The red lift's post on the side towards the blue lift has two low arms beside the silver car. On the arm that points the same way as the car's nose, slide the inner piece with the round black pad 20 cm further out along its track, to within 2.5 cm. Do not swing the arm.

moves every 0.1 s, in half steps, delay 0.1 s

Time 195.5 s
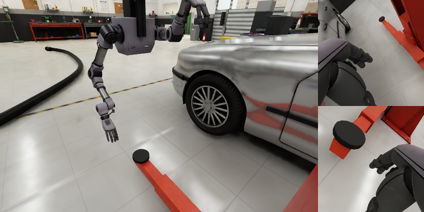C529 R419689473500600500562500422096t515488623i526605624m505606625r484606622l460602603e375594551 L544503452501600500437501578096t515512623i526395624m505394625r484394622l460398603e529517524

hold
B504500500
B515500500
B530500500
B544500500
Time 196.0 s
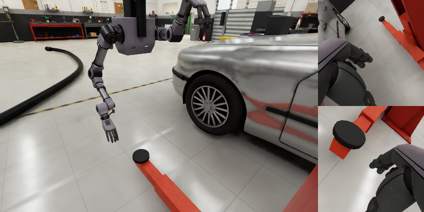C529 R423689469500600500562500422096t515488623i526605624m505606625r484606622l460602603e378594546 L548504447501600500437501578096t515512623i526395624m505394625r484394622l460398603e533517519

B554500500
B561500501
B564500501
B562500500
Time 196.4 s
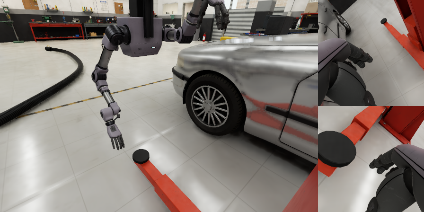C529 R440689447500600500562500422096t515488623i526605624m505606625r484606622l460602603e393594527 L565503426501600500437501578096t515512623i526395624m505394625r484394622l460398603e548517501

B555500500
B546500500
B533500500
B517500500
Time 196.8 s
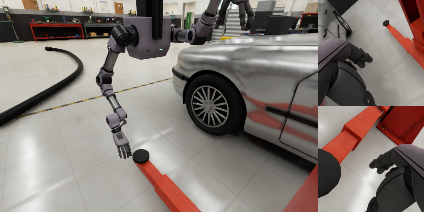C529 R452689432500600500562500422096t515488623i526605624m505606625r484606622l460602603e406594512 L576503411501600499437501578096t515512623i526395624m505394625r484394622l460398603e560517485

hold
hold
hold
hold
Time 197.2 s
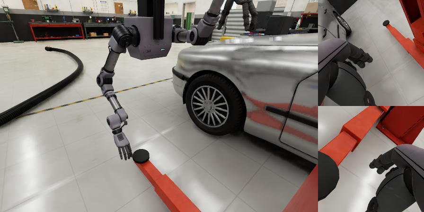C529 R450689434500600500562500422096t515488623i526605624m505606625r484606622l460602603e406594511 L575504413501600500437501578096t515512623i526395624m505394625r484394622l460398603e561517484

hold
hold
hold
hold
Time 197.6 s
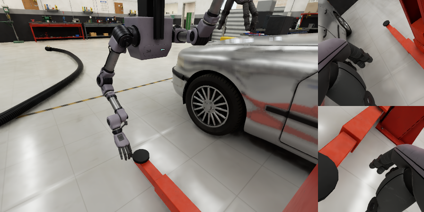C529 R451689433500600500562500422096t515488623i526605624m505606625r484606622l460602603e407594511 L576503412501600500437501578096t515512623i526395624m505394625r484394622l460398603e561517484

hold
hold
R506500498497486500500
R509504498496472501500
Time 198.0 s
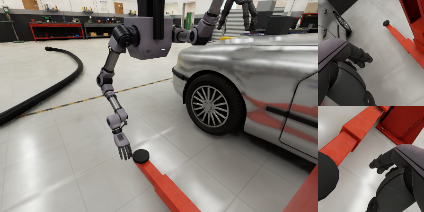C529 R452689433500600499567499426096t515488623i526605624m505606625r484606622l460602603e406594511 L576503412501600500437501578096t515512623i526395624m505394625r484394622l460398603e561517484

R515506496493464501500
R522508495493460501500
R531512493493460501500
R537514491493460501500
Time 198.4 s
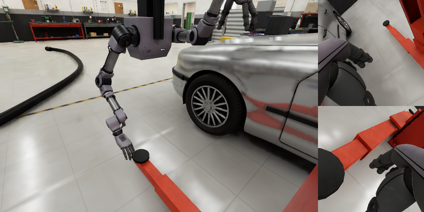C529 R456691432500600494583497444096t515488623i526605624m505606625r484606622l460602603e407595505 L576503412501600500437501578096t515512623i526395624m505394625r484394622l460398603e561517484

R541516490493460501500
R545516489493458501500
R550520489493458501500
R551520487494460502500
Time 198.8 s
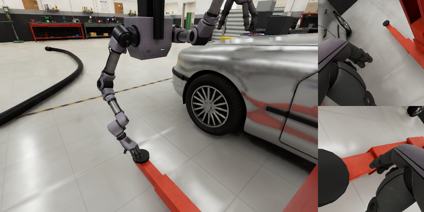C529 R465695430502599489596495471096t515488623i526605624m505606625r484606622l460602603e413599498 L576503412501600500437501578096t515512623i526395624m505394625r484394622l460398603e561517484

R552520489494460502500
R552520489494460499500
R552522489494460499500
R551520487493460501500
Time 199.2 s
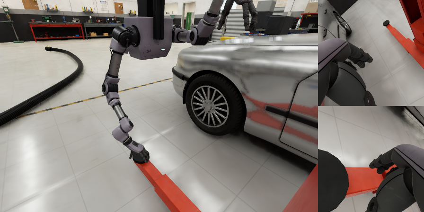C529 R476699427505599486600495500096t515488623i526605624m505606625r484606622l460602603e424603490 L576503412501600500437501578096t515512623i526395624m505394625r484394622l460398603e561517484

R548520487493460501500
R545518489493460501500
R541510490493460501500
R537504491494460502500
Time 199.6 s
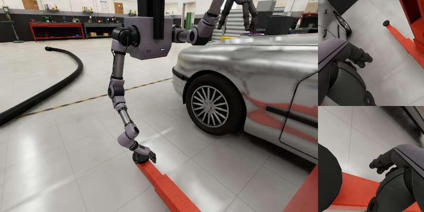C529 R486703425510598482596496529096t515488623i526605624m505606625r484606622l460602603e436604481 L576503412501600500437501578096t515512623i526395624m505394625r484394622l460398603e561517484

R532500492494460502500
R525502493493460501500
R518512493493462501500
R510522497494466502500
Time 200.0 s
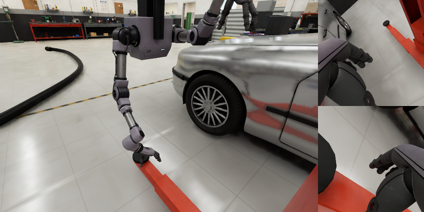C529 R492704423514597481583499555096t515488623i526605624m505606625r484606622l460602603e445603473 L576503412501600500437501578096t515512623i526395624m505394625r484394622l460398603e561517484

R507516499496480501500
hold
hold
R496500501501500502500
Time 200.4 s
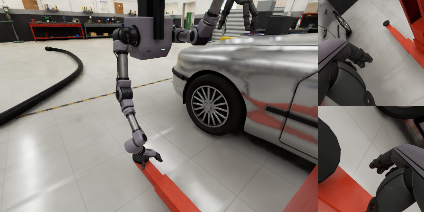C529 R493706423516597480578500562096t515488623i526605624m505606625r484606622l460602603e450602469 L576503412501600500437501578096t515512623i526395624m505394625r484394622l460398603e561517484

hold
hold
hold
hold
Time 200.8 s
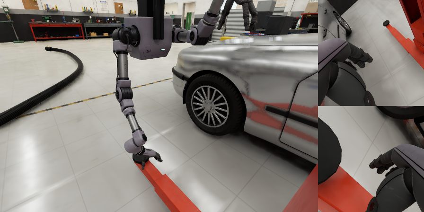C529 R493706423515597481578500563096t515488623i526605624m505606625r484606622l460602603e450602469 L576503412501600500437501578096t515512623i526395624m505394625r484394622l460398603e561517484

R498506501e500504500 L498504501
R500516500e500516500 L500516500e500516500
R500532500e500532500 L500534500e500534500
R500546500e505540493 L500548500e499548498
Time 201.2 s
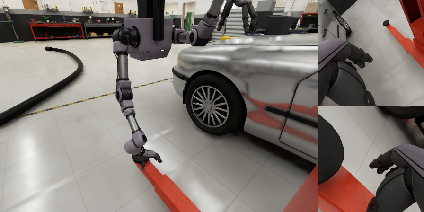C529 R492709423515597480578500562096t515488623i526605624m505606625r484606622l460602603e450605469 L576507412501600500437501578096t515512623i526395624m505394625r484394622l460398603e561521484

R501556502e513538484 L500556500e497556500
R501550502e507540492 L500548500e499548498
R502544499e500542500 L500542500e500544500
R499542498e497544502 L500540500e500540500
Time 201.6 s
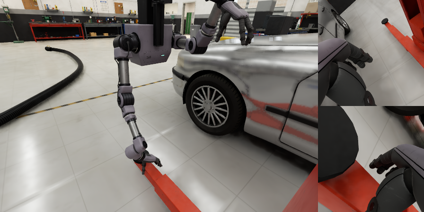C529 R493721423515597481578500562096t515488623i526605624m505606625r484606622l460602603e452614467 L576518412501600499437501578096t515512623i526395624m505394625r484394622l460398603e561531484

R499540498e494546505 L500540500e501540502
R500528500e484546515 L500528500e504526502
hold
hold
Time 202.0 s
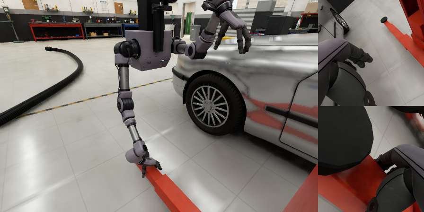C529 R492726423515597481578500562096t515488623i526605624m505606625r484606622l460602603e450622469 L576523412501600500437501578096t515512623i526395624m505394625r484394622l460398603e561537484

hold
hold
hold
R497500505t500502501i500498501m500498500r500498500l500498501
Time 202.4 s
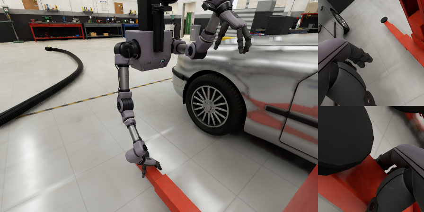C529 R493725423515597480578500562096t515488623i526605624m505606625r484606622l460602603e450622469 L576523412501600500437501578096t515512623i526395624m505394625r484394622l460398603e561537484

R495500509t500505501i500495501m500495500r500495500l501497502
R490502513t500504501m500495500
R488502517t500504501i499495500m500495500r500495500l501498501
R487500518t500506500i500495500m500495500r500495500l501496502
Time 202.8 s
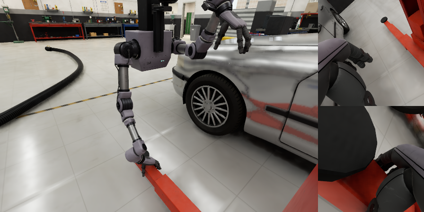C529 R491726426515597481578500562092t515493624i525599626m505601625r484601622l461598605e447623472 L576523412501600500437501578096t515512623i526395624m505394625r484394622l460398603e561537484

R488500517i500495500m500495500r500495500l501496502
R491500515t500504500i500495500m500495500r500495500l501495502
R493500511t500505500i500496500m500495500r500495500
R497500505t500505500i500495500m500495500r500495500l501497501
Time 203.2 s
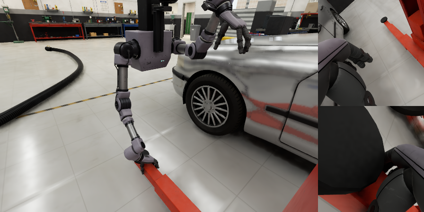C529 R489725429515597481578500562079t515499624i525593626m505594625r485594622l463592608e444624476 L576523412501600500437501578096t515512623i526395624m505394625r484394622l460398603e561537484

Rt500505500i500495500m500495500r500495500l501497501
Rt500505500i500495500m500495500r500495500l501494501
Rt500505500i500495500m500495500r500495500l502492501
Rt499500500i500495500m500495500r500495500
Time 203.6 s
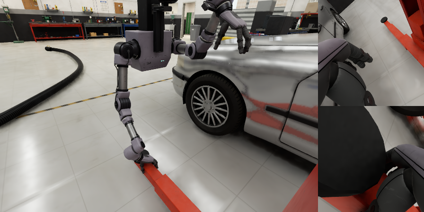C529 R489725429515597481578500563068t515504624i524587625m505587625r486587622l464585609e444624476 L576523412501600500437501578096t515512623i526395624m505394625r484394622l460398603e561537484

Ri500501500m500495500r500495500l500500501
Rm500495500r500495500l500501500
R497500500t500509500i500496500m500499500r500499500
R492500503t501525498i499487499m500496499r500498500l500501500
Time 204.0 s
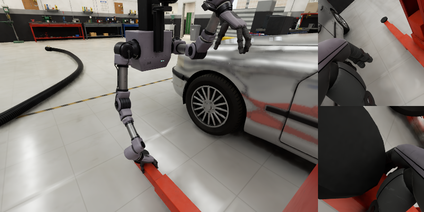C529 R489725429515597480578500563067t515503624i524585625m505585625r486585622l464585610e444624476 L576523412501600500437501578096t515512623i526395624m505394625r484394622l460398603e561537484

R484500512t502539494i498480498m500491498r500496500
R476500527t503541493i498480498m500489498r500495500l499501500
R464502544t504541492i498478497m500487498l500499500
R449502564503500500500t504542492l500499500
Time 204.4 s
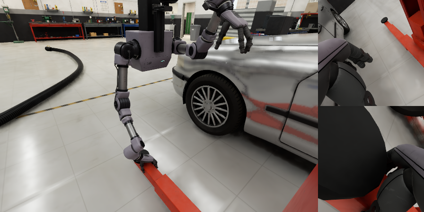C529 R487725431517596479578500562064t512506624i524585625m505585625r486585622l464586610e440624480 L577522411502600499437502578096t515512623i526395624m505394625r484394622l460398603e561537484

R432502582
R424502594l500499500
R422502598
R422502595
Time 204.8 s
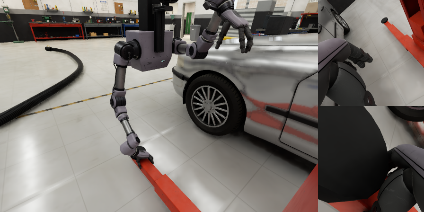C529 R478725442517596480579499562064t510506624i524584625m505585625r486586622l464586609e429624490 L576522411501600499437501578096t515512623i526395624m505394625r484394622l460398603e561537484

R425502593
R426502590
R426502590
R429502587
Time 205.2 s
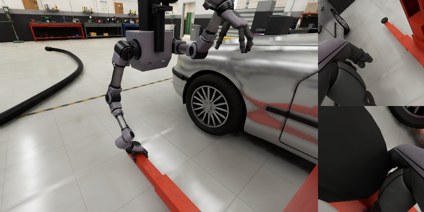C529 R468725455517596479579499562064t510506624i524585625m505585625r486586622l464586609e419621500 L577522411501600499437502578096t515512623i526395624m505394625r484394622l460398603e561537484

R431502586
R436502577
R442502569
R454502557
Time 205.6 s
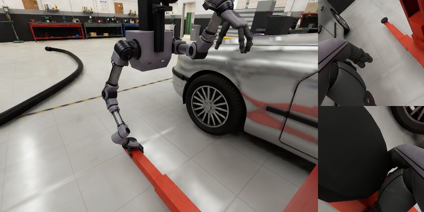C529 R459725467517596480579499562064t510506624i524585625m505585625r486586622l464586609e412617507 L576522411501600499437501578096t515512623i526395624m505394625r484394622l460398603e561537484

R461502547
R469502535
hold
hold
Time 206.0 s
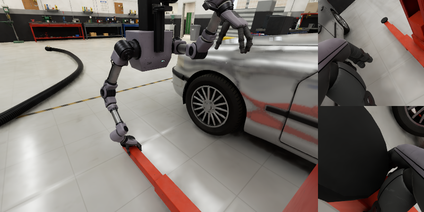C529 R457725469517596480579499562064t510506624i524585625m505585625r486586622l464586609e410616509 L576522411501600499437501578096t515512623i526395624m505394625r484394622l460398603e561537484

hold
R487502516t503522498i499489499m500494499r500497500
R492502506t500499500i500499500m500499500r500499500l500499500
R498502501i500501500m500501500r500501500l500501500
R502500496r500501500l500498501
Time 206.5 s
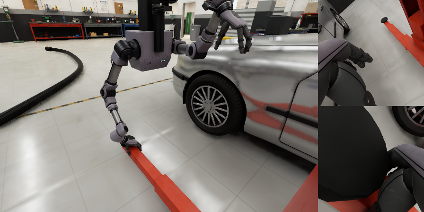C529 R457725469516597481578499562068t510503624i524586625m505586625r486586622l464587609e411617508 L576523412501600500437501578096t515512623i526395624m505394625r484394622l460398603e561537484

R502496493t500501500i500501500m500501500r500501500l500499501
R502492493t501500500i500501500m500501500r500502500l500502499
R502482496t500496500i500505500m500505500r500505500l499506498
R499468498t503492500i501509500m500508500r499508500l498508497
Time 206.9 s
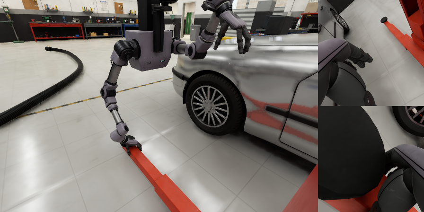C529 R458724468516597481578500562071t510502624i524589625m505589625r485589622l463588610e410616509 L576523412501600500437501578096t515512623i526395624m505394625r484394622l460398603e561537484

R498450501t504491500i501510500m500510500r499510500l498508497
R498432501t504492500i501509500m500510500r499510500l498508497
R500416500t502492499i501506500m500510500r499510500l498507497
R500404500i501506499m500508500r499507500l498507496
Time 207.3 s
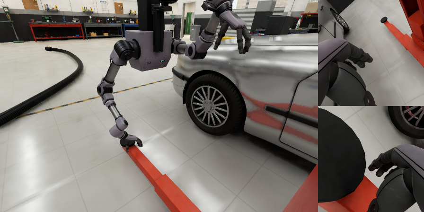C529 R457710469516597481578500562096t514491624i526601625m505602626r484602622l461597606e401610512 L576523412501600500437501578096t515512623i526395624m505394625r484394622l460398603e561537484

R500402500
R499408498
R500428500
R500448500i500501500
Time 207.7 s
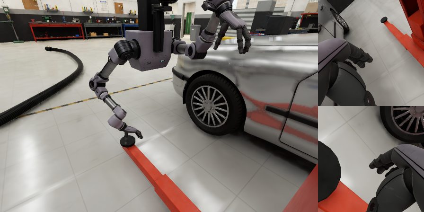C529 R457691469515597481578500562096t515488623i526605625m505606626r484606622l460602603e389600512 L575523412501600500437501578096t515512623i526395624m505394625r484394622l460398603e561537484

R503472500
R503488500
hold
hold
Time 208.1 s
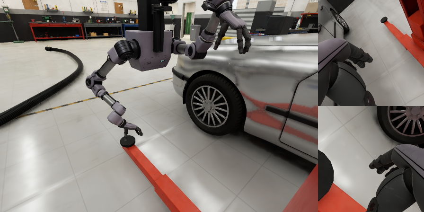C529 R457688469516597481578500562096t515488623i526604625m505606626r484606622l460602603e387598511 L576523412501600500437501578096t515512623i526395624m505394625r484394622l460398603e561537484

hold
hold
hold
hold
